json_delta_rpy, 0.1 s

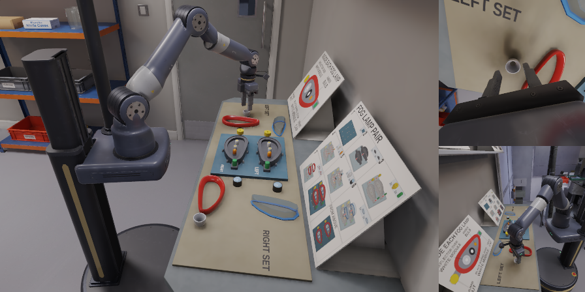R 521 326 59, 0 0 -100, 35 -94 0, 49. Base. Camera 307 -953 625, 6 85 -52, 100 -7 -1

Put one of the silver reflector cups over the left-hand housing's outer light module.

{}
